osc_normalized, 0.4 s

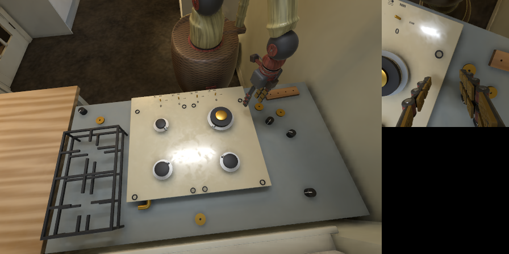R 407 129 110, 0 -2 -100, -30 95 -2, 58. Base. Camera 781 -193 747, -42 5 -91, 18 98 -4

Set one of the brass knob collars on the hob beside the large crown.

[-0.085, 0.356, -0.225, -0.003, -0.007, 0.216, 0.12, 0.000, 0.000, 0.000]
